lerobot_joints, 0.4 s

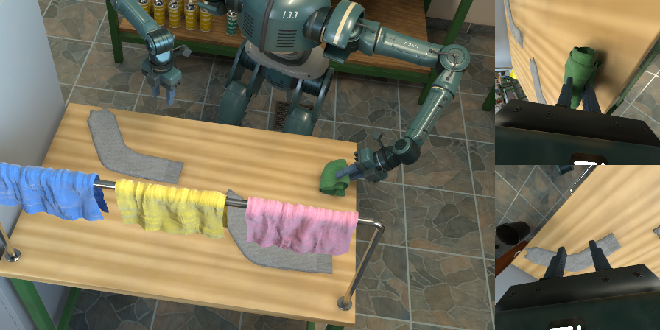R joints 103 44 -93 104 -79 93 -110, 447 -178 974, 0 0 -100, 17 99 0, 44. L joints 66 99 -91 106 139 -51 2, 353 383 847, 28 -66 -69, -28 63 -72, 18. Torso joints 331. Base. Camera 1440 508 2210, -57 -23 -79, -45 89 7
{"right_j1.pos": 103.5, "right_j2.pos": 43.7, "right_j3.pos": -93.3, "right_j4.pos": 104.0, "right_j5.pos": -79.1, "right_j6.pos": 93.3, "right_j7.pos": -110.0, "right_grip.pos": 40, "left_j1.pos": 66.5, "left_j2.pos": 99.3, "left_j3.pos": -91.4, "left_j4.pos": 106.4, "left_j5.pos": 138.9, "left_j6.pos": -51.4, "left_j7.pos": 2.3, "left_grip.pos": 16, "t1.pos": 330.6, "forward.pos": 0.0, "left.pos": 0.0, "turn_left.pos": 0.0}

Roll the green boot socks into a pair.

{"right_j1.pos": 103.5, "right_j2.pos": 43.7, "right_j3.pos": -93.3, "right_j4.pos": 104.0, "right_j5.pos": -79.1, "right_j6.pos": 93.3, "right_j7.pos": -110.0, "right_grip.pos": 40, "left_j1.pos": 66.1, "left_j2.pos": 99.5, "left_j3.pos": -88.6, "left_j4.pos": 108.4, "left_j5.pos": 132.8, "left_j6.pos": -51.8, "left_j7.pos": 9.3, "left_grip.pos": 29, "t1.pos": 330.6, "forward.pos": 0.2, "left.pos": -0.1, "turn_left.pos": 0.0}
